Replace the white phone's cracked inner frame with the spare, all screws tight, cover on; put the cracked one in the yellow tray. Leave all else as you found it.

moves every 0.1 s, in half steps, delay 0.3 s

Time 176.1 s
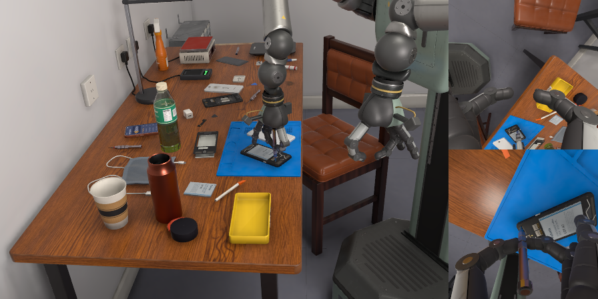C530 R523673555500600500436500577005t500487629i523581644m500510630r477581644e530554615 L568635470484598493409482461026t500523629i523398629m500479631r477398629e645553444

R500502500500410500500
R502502501500456500500
R501502503
hold
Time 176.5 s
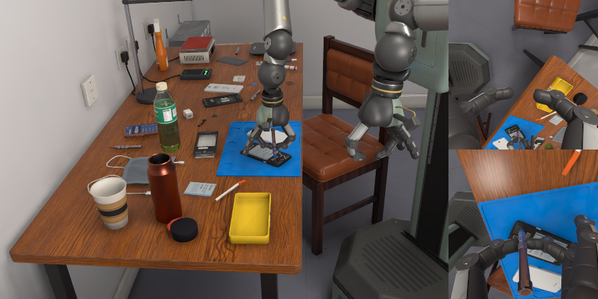C530 R523673555499600500400499504005t500487629i523581644m500510630r477581644e532552612 L568635470484598493409482461026t500523629i523398629m500479631r477398629e645553444

hold
R501494503500500500500
R501486503500508500500
R502488501500550500500e481526524
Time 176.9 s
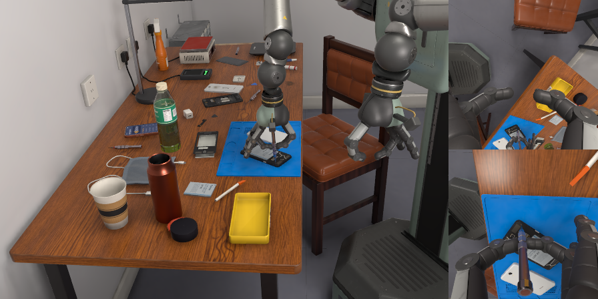C530 R523673555499600500400499502005t500487629i523581644m500510630r477581644e532552612 L568635470484598493409482461026t500523629i523398629m500479631r477398629e645553444

R503494502500594500500e465556540
R503500507500614500500
R502500504500618500500
R506498501500620500500
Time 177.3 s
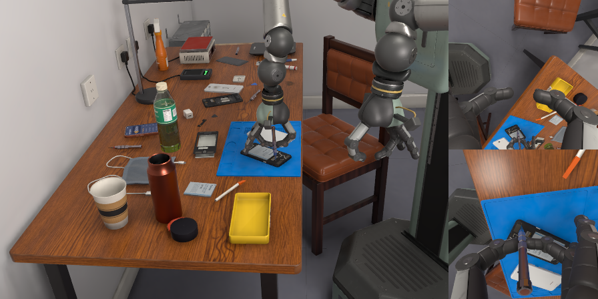C530 R523672555500600500412500547005t500487629i523581644m500510631r477581644e529557617 L568635470484598493409482461026t500523629i523398629m500479631r477398629e645553444

R506498501500618500500
R504498500500616500500
R502500501500620500500
R504500500502618501500e495518501
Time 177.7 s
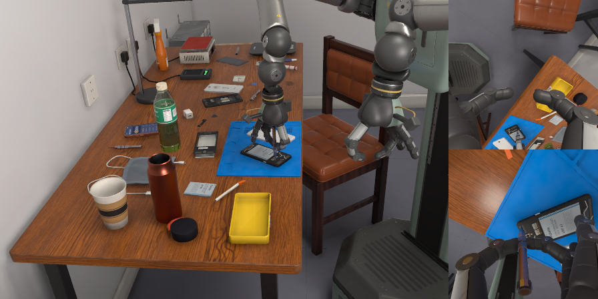C530 R524672555500600500470500595005t500487629i523581644m500510631r477581644e526564621 L568635470484598493409482461026t500523629i523398629m500479631r477398629e645553444

R503498499502618501500e499508495
R504498498500620500500
R504498498500620500500
R501498498500618500500e496522500
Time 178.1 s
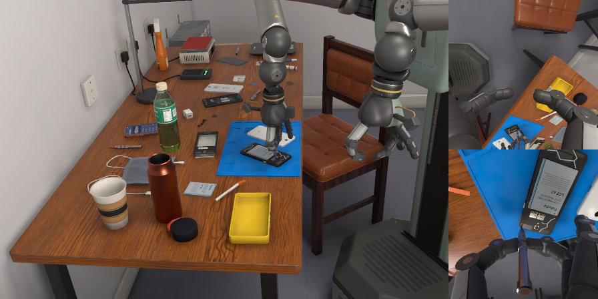C530 R524672555500600500565500576005t500487629i523581644m500510631r477581644e524568622 L568635470484598493409483461026t500523629i523398629m500479631r477398629e645553444

R498500499500618500500e499504497
R500500500500618500500e501498494
R501498498502618501500
R500498500502618501500e499510495
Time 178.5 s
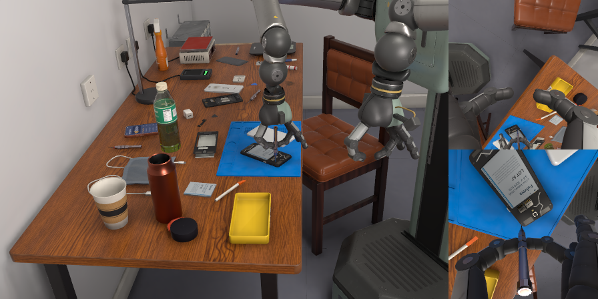C530 R524672554500600499600500509005t500487629i523581644m500510631r477581644e523572623 L568635470484598493409483461026t500523629i523398629m500479631r477398629e645553444

R497498501500618500500e502492492
R496498502500620500500e501494498
R497498501499620502500e499506497
R498500503500620500500e500500500
